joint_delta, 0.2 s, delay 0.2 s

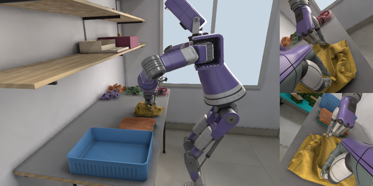R joints 100 54 -117 118 65 -24 -4, 364 -97 54, 0 0 -100, 27 96 0, 0, tips 16 41 123, 18 55 125, 7 45 63, -10 43 56. L joints 106 43 -124 115 64 -21 2, 367 49 56, 0 -1 -100, -17 99 -1, 0, tips 15 -40 123, 16 -55 125, 7 -45 62, -10 -43 56. Torso joints 454. Base. Camera 191 1211 569, 20 -93 -32, -98 -20 -3

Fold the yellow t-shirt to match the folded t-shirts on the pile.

R462480503461483518496500t501512495i501486494m500499501r500499501 L466483496460487518494500t502487495i502514495m500501501r500501500 B500500500
